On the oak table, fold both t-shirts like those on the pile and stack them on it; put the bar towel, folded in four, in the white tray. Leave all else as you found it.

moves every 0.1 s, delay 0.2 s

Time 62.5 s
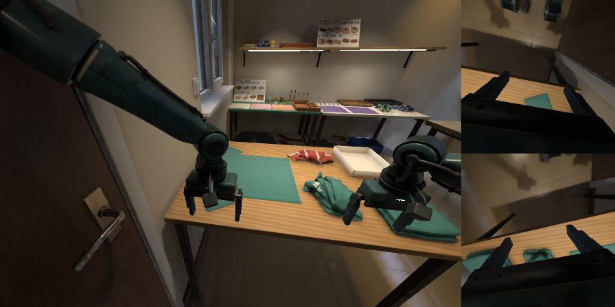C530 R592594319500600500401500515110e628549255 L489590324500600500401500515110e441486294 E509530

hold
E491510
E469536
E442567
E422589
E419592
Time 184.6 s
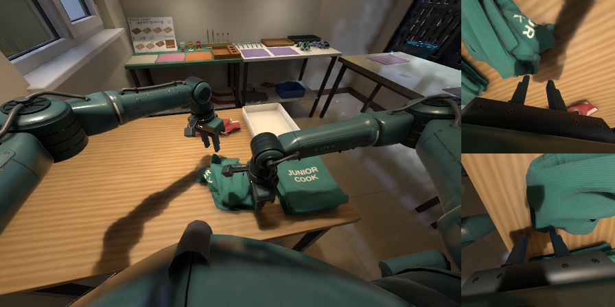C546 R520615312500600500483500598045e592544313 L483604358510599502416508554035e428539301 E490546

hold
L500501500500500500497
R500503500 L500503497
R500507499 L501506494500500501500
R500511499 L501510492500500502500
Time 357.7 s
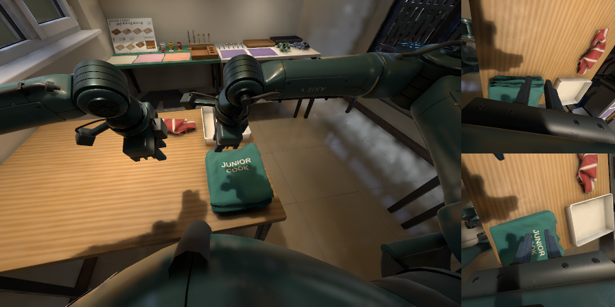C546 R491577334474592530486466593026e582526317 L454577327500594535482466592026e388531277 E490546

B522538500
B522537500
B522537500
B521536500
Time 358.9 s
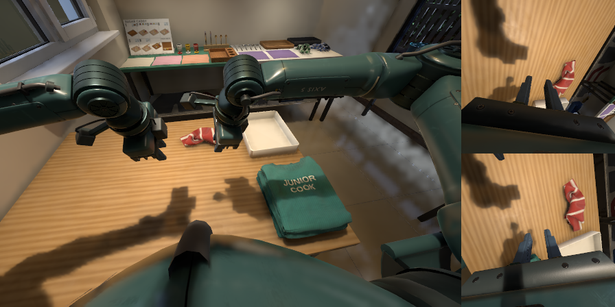C546 R491577334474592530486466593026e581526317 L454578327500594535482466592026e387531277 E490546

B505509500
B503504500
hold
hold
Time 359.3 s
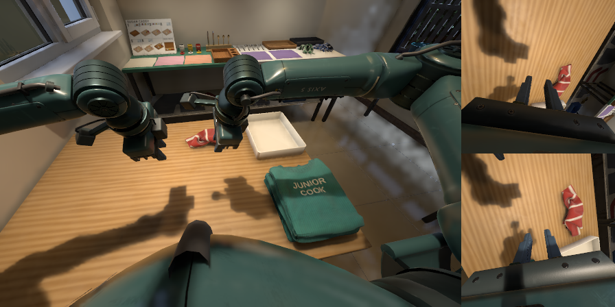C546 R491577334474592530486466593026e581526318 L454578327500594535482466592026e386531277 E490546

hold
hold
hold
hold
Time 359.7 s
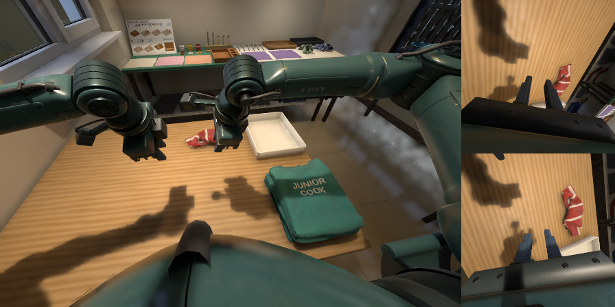C546 R491577334474592530486466593026e580526318 L454578327500594535482466592026e386531278 E490546

R501503502501497499500 L499501503
R502506505502493497503 L497502507501500500503
R503510508504490495500 L495503511
R503512510505487494500 L494504514501500500500
R503513511505486493500 L494505515502500500500
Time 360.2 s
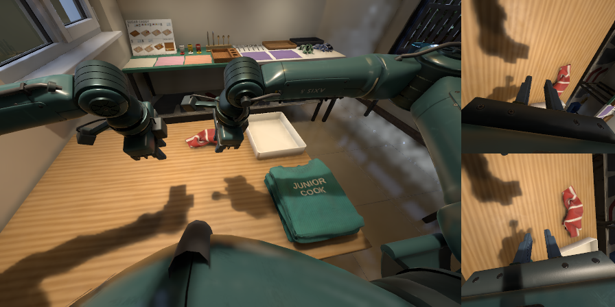C546 R492578335474592530481465592029e580526318 L454578328500593536482465592029e386531278 E490546

R503513511506486493500 L495506516
R503513511506486494500 L495507516501501500500
R503513511505486494503 L496507516502501501503
R503513512505486493500 L496507516
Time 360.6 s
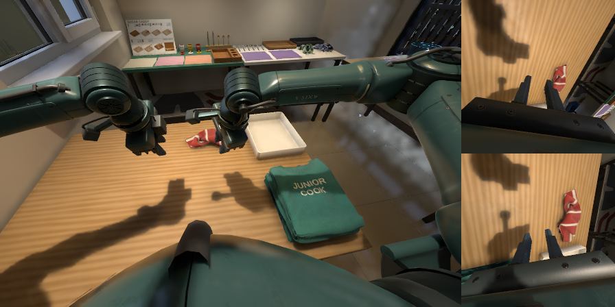C546 R493584339477592532459461582029e580528318 L451580335500593537482464591029e386533278 E490546

R502513511505486493504 L496508516501500500503
R502513511506486493500 L497509516502500500500
R502513512506486493500 L497509517502500500500
R502513512505486494500 L497509517502501500500
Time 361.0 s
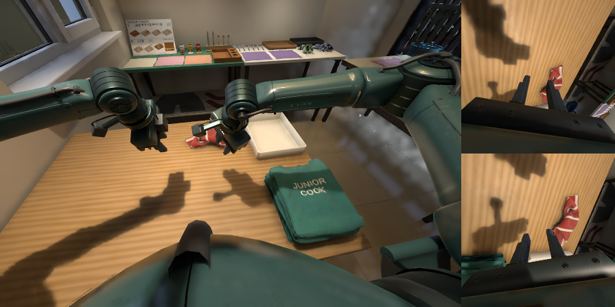C546 R494589344479591535439460568033e579530319 L449584342500592539483462591033e387535279 E490546

R502513511505486493500 L497510517
R502513511505486492500 L498510517502500499500
R501514511504486492503 L499510518503500499503
R501513512504487492500 L500512518503500499500e504503504
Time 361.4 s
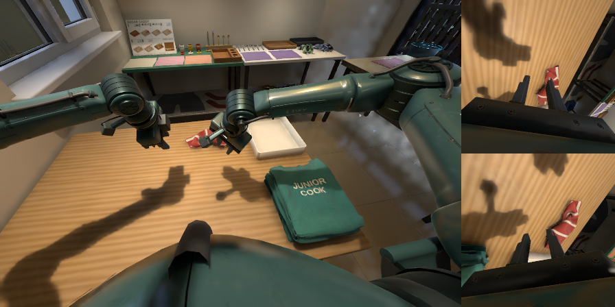C546 R495595349480590538422462550033e578531319 L448588349500591541484460590033e388538281 E490546

R502513512505487492504e492499502 L500513519503500499503
R501513512505486492500 L500513519503500499500
R501513512504486492500 L501514518503500499500
R502514512504487492500 L501516519503500499500
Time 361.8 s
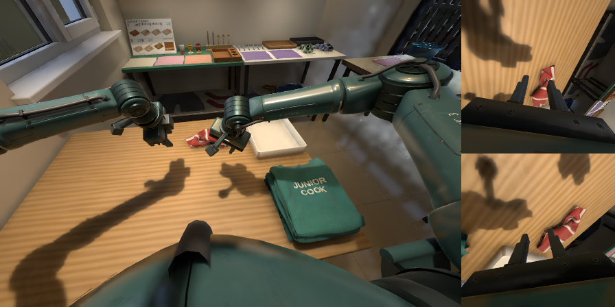C546 R495601355484590540409470530038e575532320 L448593357502589545483456588038e391539283 E490546

R501513512505487492500 L502516520503500498500
R500513512505486492500 L502516520503500498500
R500512512504487492503 L502516519503501499503
R501510510503489494500 L502514516
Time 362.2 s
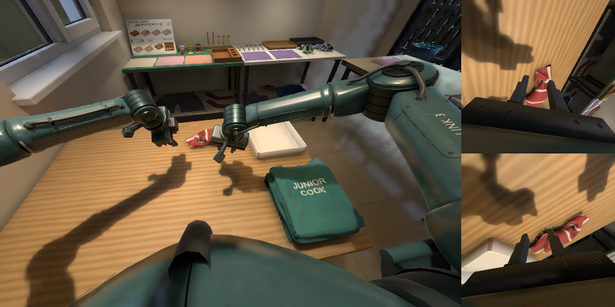C546 R496607360486589543402481508038e572533321 L448600366503587548482453586038e394544286 E490546

R500507507502492496500 L502510511501500499500
R500504503 L501504506
R500501500501499499500 L500501502501500500500
R500500500
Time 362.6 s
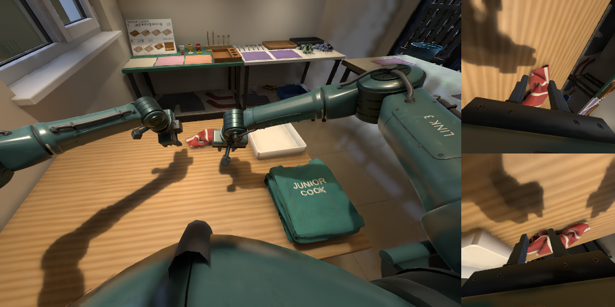C546 R496612364487588545401490490041e569534321 L449606373505586551482451585041e398547288 E490546

L500500499
hold
R499504502502500500500
R499509504505499499500 L500500500
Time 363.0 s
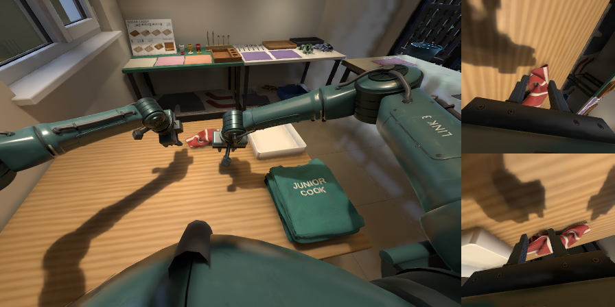C546 R496612365487588546401491489041e569534322 L449606373505586551482450585041e399548288 E490546

R498513507509498498500
R497515510512498497500
R497515512512498497500
R497512513512497498500
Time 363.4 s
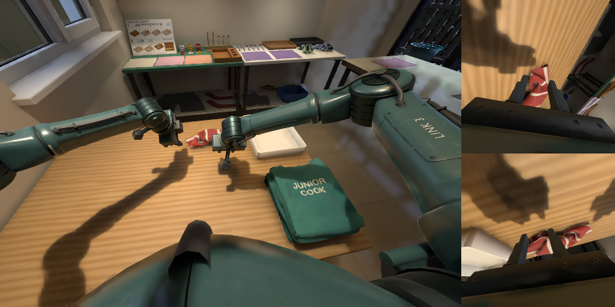C546 R495615366488585552401494487041e567537322 L449606373505586551482450585041e399548288 E490546

R497510514509498499500
R497509514505499499500
R497507516
R497506517
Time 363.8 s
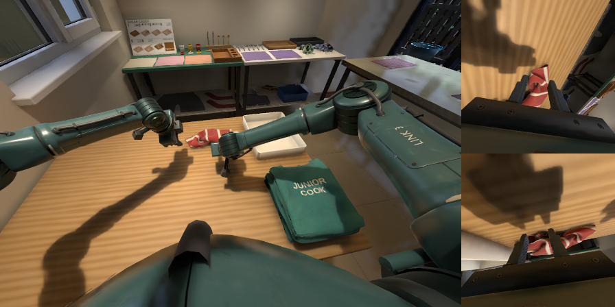C546 R494621372489575565401499484041e563542322 L449606373505586551482450585041e398548288 E490546

R498504515
R499502511
R499500506
hold
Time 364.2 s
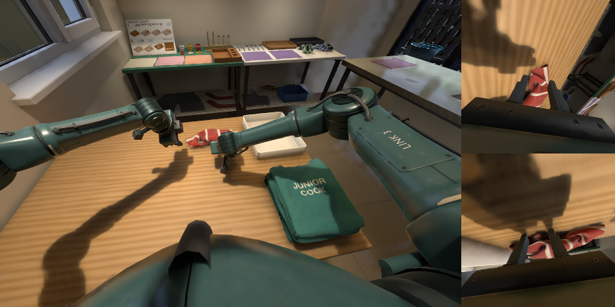C546 R493624379489574566401500483041e559545322 L449606373505586551482450585041e399548288 E490546

hold
hold
R500500500500500500494
hold
hold
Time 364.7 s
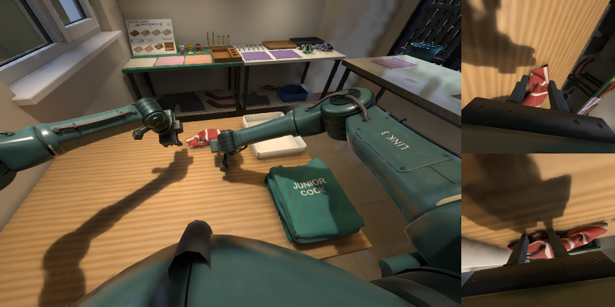C546 R493624381489574566401500483041e559545322 L449606373505586551482450585041e399548288 E490546

hold
R500500500500500500493
hold
hold
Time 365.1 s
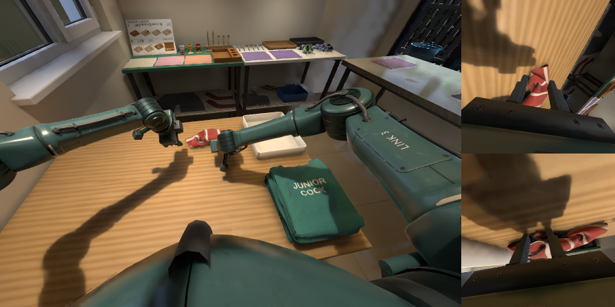C546 R493624381489574566401500483030e559545322 L449606373505586551482450585041e399548288 E490546

hold
R500500500500500500492
hold
hold
hold
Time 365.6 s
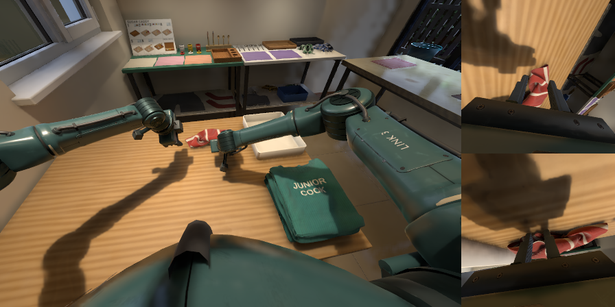C546 R493624381489574566401500483020e559545322 L449606373505586551482450585041e399548288 E490546

R500500500500500500493
hold
hold
hold
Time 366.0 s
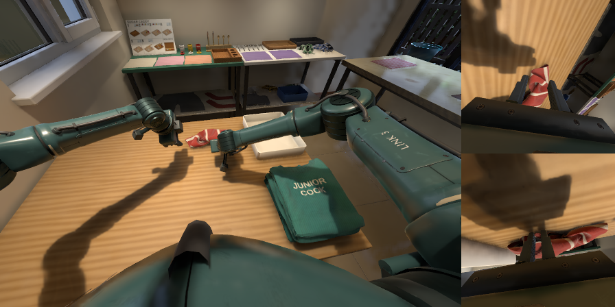C546 R493624381489574566401500483013e559545322 L449606373505586551482450585041e399548288 E490546

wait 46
R500500500500500500494
R500500500500500500494
R500500500500500500495
hold
hold
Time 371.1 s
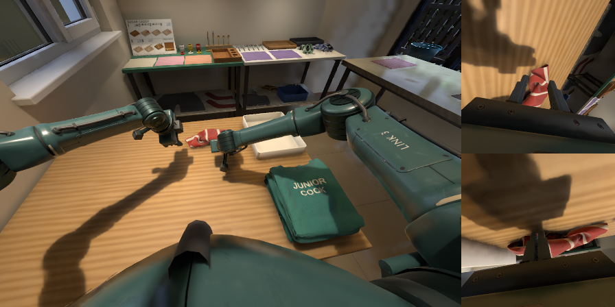C546 R493624381489574566401500483003e559545322 L449606373505586551482450585041e399548288 E490546

hold
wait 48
R500498497
R501495491
R502491485
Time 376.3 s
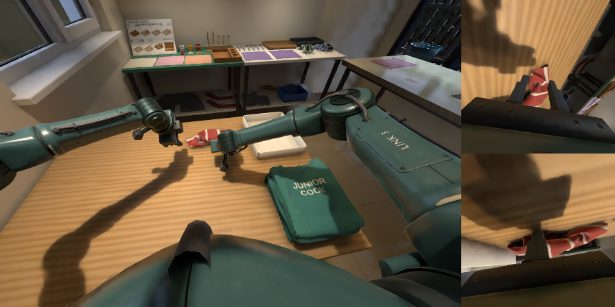C546 R493624381489574566401500483000e559545322 L449606373505586551482450585041e399548288 E490546

R502487479
R502484475
R501483474
R501484474
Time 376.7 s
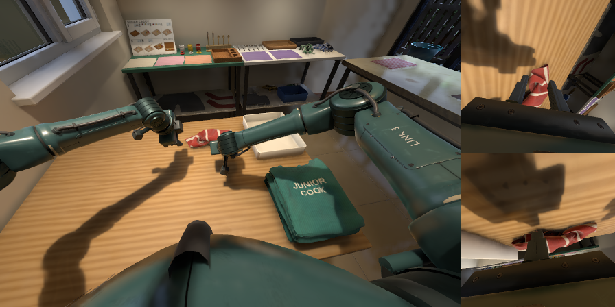C546 R493619373489574566401500483000e562542322 L449606373505586551482450585041e399548288 E490546

R501483475
R501483475
R500483475
R500483474
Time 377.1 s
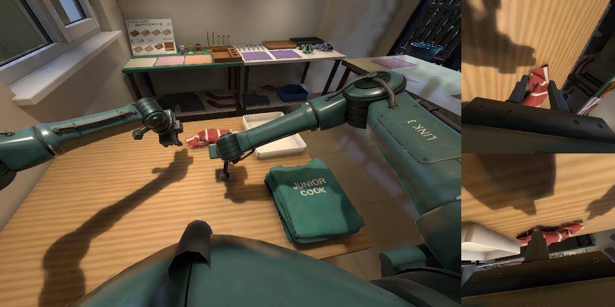C546 R494612361489574566401500483000e566537322 L449606373505586551482450585041e399548288 E490546

R500482475
R500484478e498488499
R499487483
R499492490
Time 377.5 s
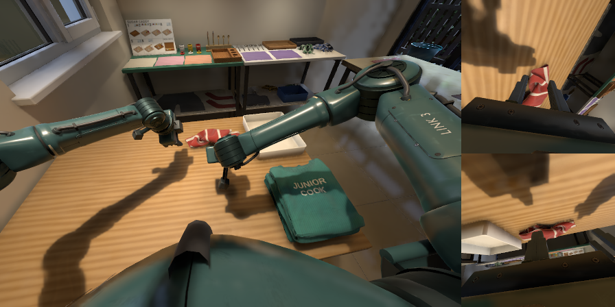C546 R494604350489574566401500483000e567533322 L449606373505586551482450585041e398548288 E490546

R500497496
hold
hold
R500503506499500500507
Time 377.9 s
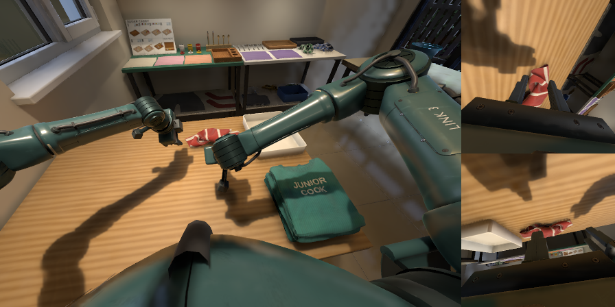C546 R494600346489574566401500483000e567529322 L449605373505586551482450585041e398547288 E490546

R501506513498500500514
R502510519497500500500
R502513523496500499513
R502514525496500499500
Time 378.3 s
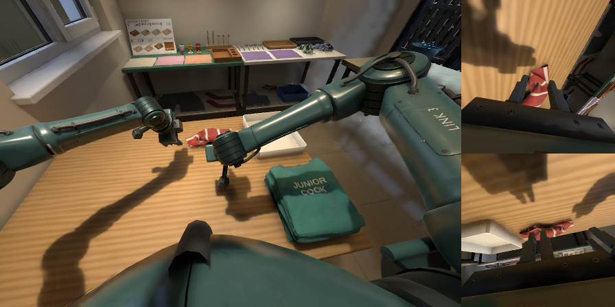C546 R494602350489576565401500483014e568530322 L449605373505586551482450585041e398547288 E490546

R501514524496500500510
R501515523496500500500
R501516523497500499510
R500516523497500499500
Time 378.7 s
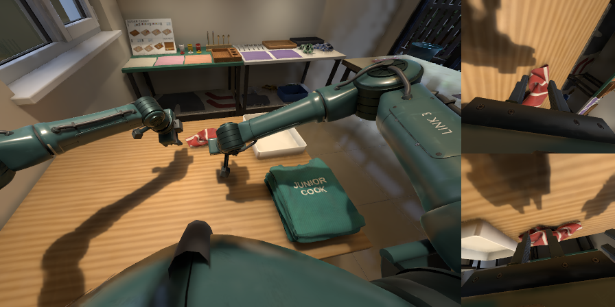C546 R495608361490580560401500483033e568533322 L449605373505586551482450585041e398547288 E490546

R499517522496500499500
R499519521495500499500
R498520520495500499500
R498518520496500500500
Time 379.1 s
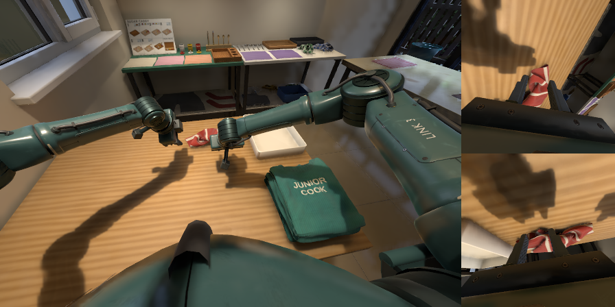C546 R495616371491583555401500484042e564537322 L449605373505586551482450585041e398547288 E490546

R497516520497500500500
R497511518498500500500
R497505514
R499501508
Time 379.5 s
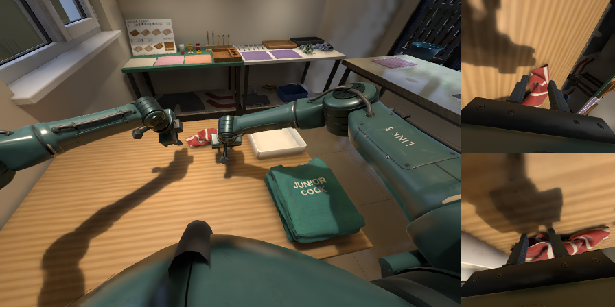C546 R494624380492586550401500484042e558543323 L449605373505586551482450585041e398547288 E490546

hold
hold
hold
R500501501498500499500
R500501501495500499500
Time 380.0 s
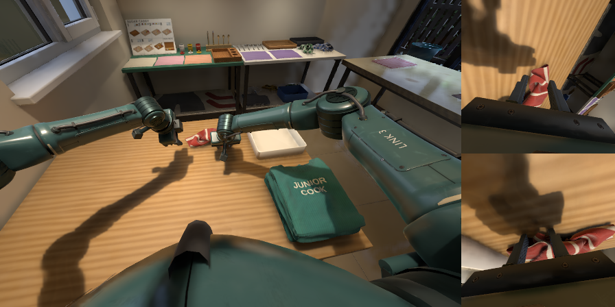C546 R493624383491587549401500483042e556545322 L449605373505586551482450585041e398547288 E490546

R500501501494500499500
R500501502495500499500
R499501501497500499500
hold
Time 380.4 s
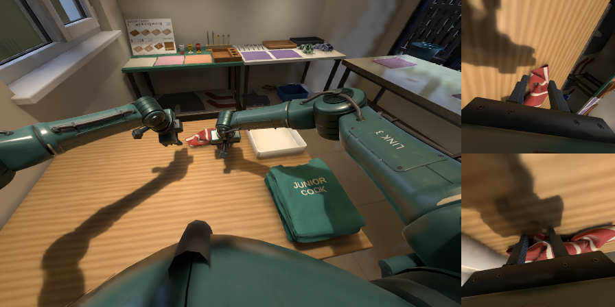C546 R493625384493590543401500483042e554545322 L449605373505586551482450585041e398547288 E490546

hold
R501500500500500500494
hold
hold
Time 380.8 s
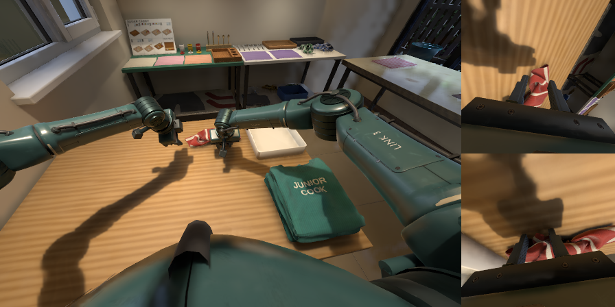C546 R493625384493591542401500483042e553546322 L449605373505586551482450585041e398547288 E490546

hold
R500500500500500500494
hold
hold
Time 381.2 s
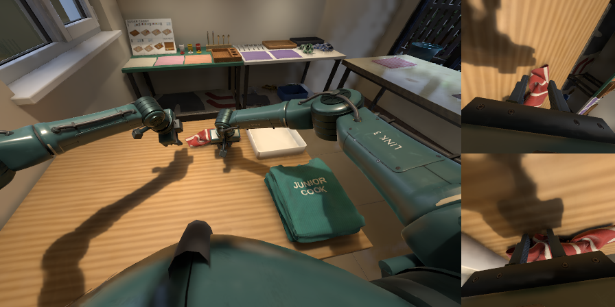C546 R493625384493591542401500483032e553546322 L449605373505586551482450585041e398547288 E490546

hold
R500500500500500500494
hold
hold
hold
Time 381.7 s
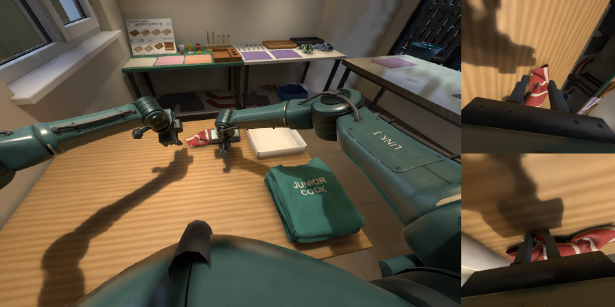C546 R493625384493591542401500483024e553546322 L449605373505586551482450585041e398547288 E490546

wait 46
R500500500500500500493
hold
hold
hold
R500500500500500500494
hold
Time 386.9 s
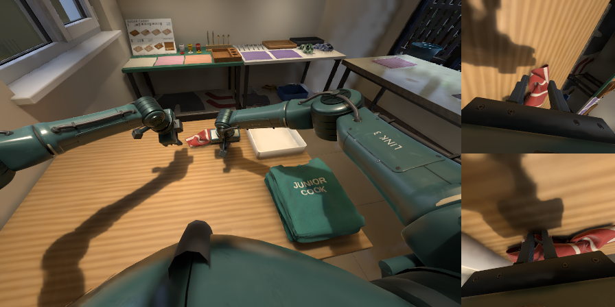C546 R493625384493591542401500483017e553546322 L449605373505586551482450585041e398547288 E490546

hold
hold
R500500500500500500495
R500500500500500500495
hold
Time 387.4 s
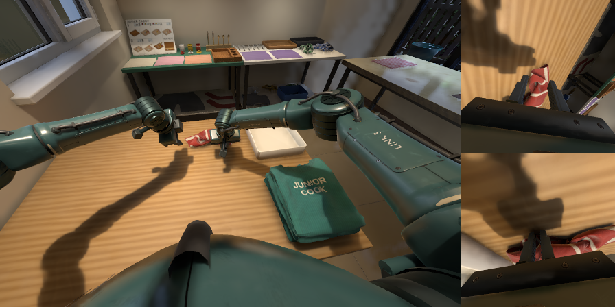C546 R493625384493591542401500483011e553546322 L449605373505586551482450585041e398547288 E490546

hold
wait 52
R500494495501500500500 L498498496500500499500
R501486489502500501500 L496496492499501497500
R501477484503500501500 L494494489499501495500
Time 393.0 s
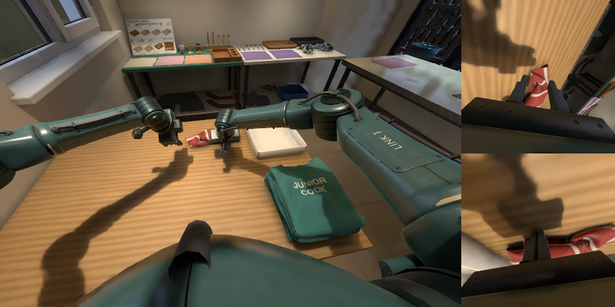C546 R493625383493591542401500483003e553546322 L449605373505586551482450585041e398547288 E490546

R500471480504500501500e515474501 L492494486498501495500
R500467480505500501500 L493494484497502494500
R500466482505500502500 L495494485498503493500
R500465484505499503500 L496495485498502493500
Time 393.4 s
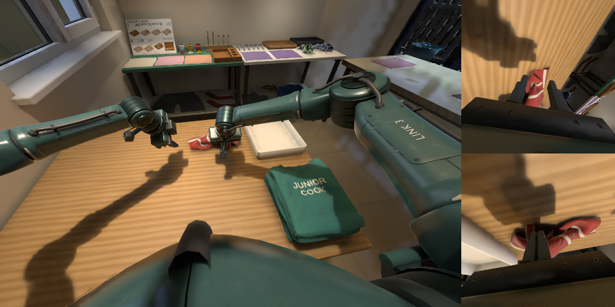C546 R493615376492588547401500483003e559538323 L446603367512586549480454586041e393547284 E490546

R499463485505499503495 L496495485497502493500
R499463486505500503500 L497495486497502494500
R499463487505500503500 L497495486497502494500
R499463487505499503500 L497495486497502493500
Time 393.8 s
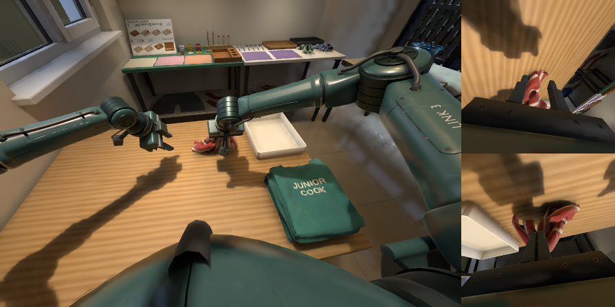C546 R493599368488583554402497482002e567528321 L444601361523586545478459589041e386547278 E490546

R499462488506499502500 L498496486497502493500
R499461490506500503500 L500497487497502493500
R498462490505500503500 L501496487497502493500
R498462491506500503500 L501496488498502493500
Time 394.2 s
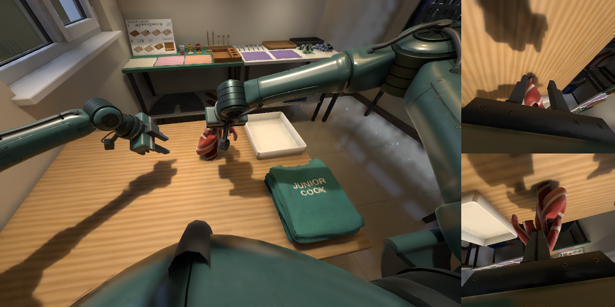C546 R493582363484578561402495481002e572520319 L443599355532585541477465591041e382548272 E490546

R498461491507499504500 L501496488498502493500
R498461492506499504500e508481491 L501496488498502493500
R498461492506499504500 L502496488498502493500
R497460492507499504500 L502497488498502492500
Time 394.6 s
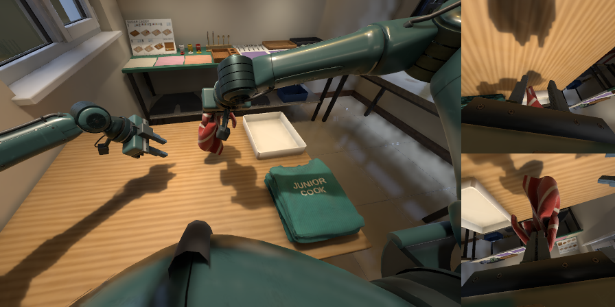C546 R492565359479571568403491480002e576513316 L444597349543582537476471593041e379549268 E490546

R497460493506500504500 L502497489497503492500
R497460494506500504500 L502497489497503493500
R498462495506499503500 L502497490498502493500e495499491
R498468496505499503500 L502498491499501494500
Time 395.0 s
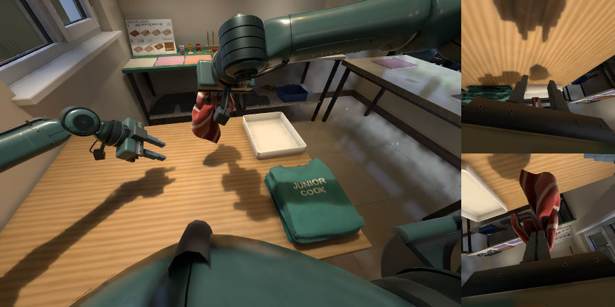C546 R491547355475563574403487478002e579505312 L445596344553578532477477594041e376550263 E490546

R498477497504500502500 L501498494499501496500
R499489499502500501500
L500500500
R500500500
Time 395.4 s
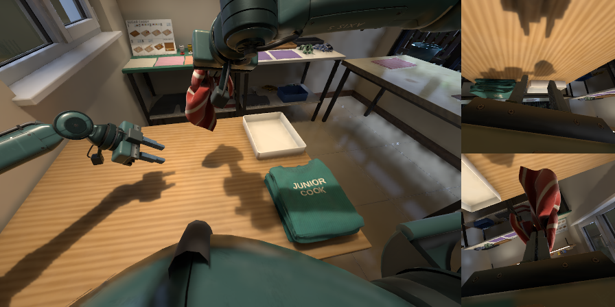C546 R490535354472556578404486476002e580500309 L445595341560574530477480595041e375550260 E490546

R500500500
hold
hold
hold
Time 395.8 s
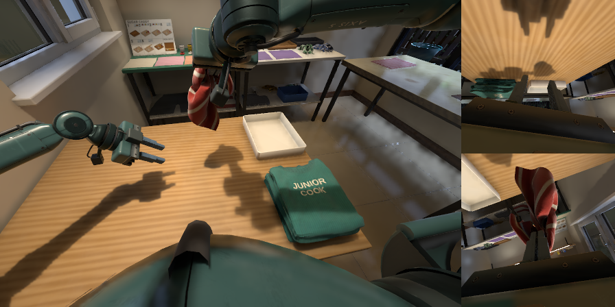C546 R490535354472556578404485476002e580500309 L445595341560574530477481595041e375550260 E490546

hold
hold
hold
hold
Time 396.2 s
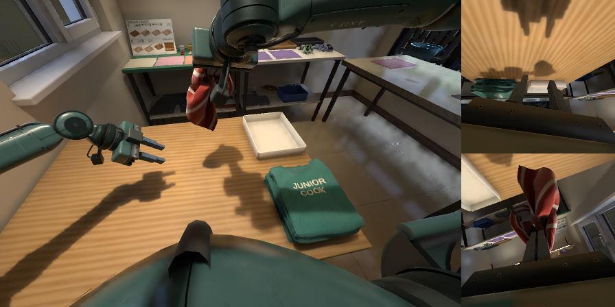C546 R490535354472556578404485476002e580500309 L445595341560574530477481595041e375550260 E490546

hold
hold
hold
hold
hold
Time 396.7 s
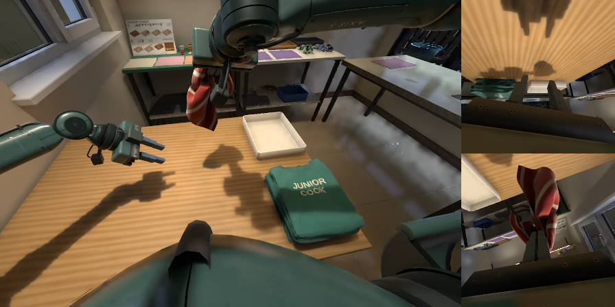C546 R490535354472557578404485476002e580500309 L445595341560574530477481595041e375550260 E490546

hold
hold
hold
L504497501500500497500
L508494502501501493503
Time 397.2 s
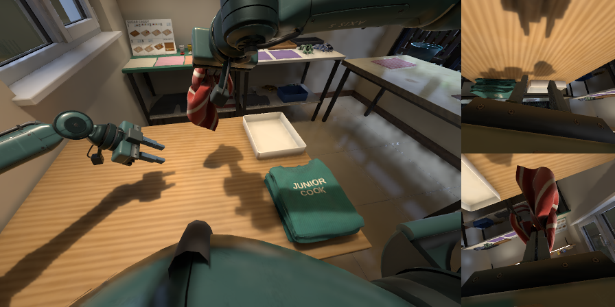C546 R490535354472557578404485476002e580500309 L445595341560574530477481595041e375550260 E490546

L512491504501502490500
L515489505502502487500
L517488505502502485500
L516488505502501485503
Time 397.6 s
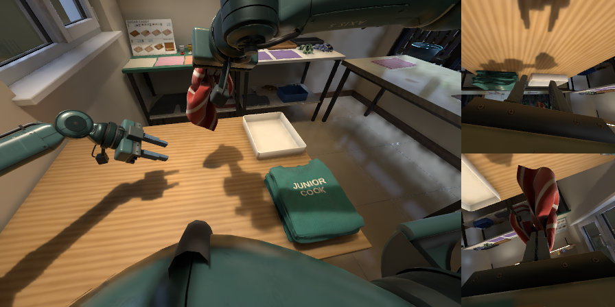C546 R490535354472557578404485476002e580500309 L450592342568567530476482595044e375552260 E490546

L516487505502501486500
L516487505502502486500
L516487504502502486500
L515488504502502486503
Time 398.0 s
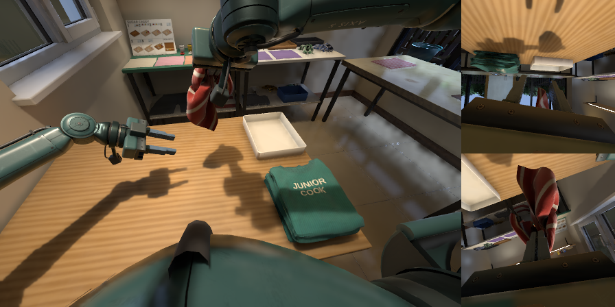C546 R490535354472557578404485476002e580500309 L457587344582549530475484595047e377558261 E490546

L512490504502501488500
L509493503502501492500e504507502
L505496501501500496500
hold
